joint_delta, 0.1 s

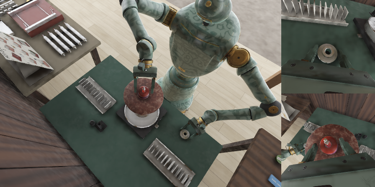R joints 139 26 -112 101 105 -48 -127, 600 -8 353, 54 46 -71, 64 -77 0, 72. L joints 59 73 -90 118 -4 -39 -77, 516 309 15, 79 -21 -58, -24 -97 2, 63. Torso joints 218. Base. Camera 870 192 1018, -33 -27 -90, -68 74 3

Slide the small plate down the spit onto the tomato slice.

R524521508520526477500500 L530522499535557490463490
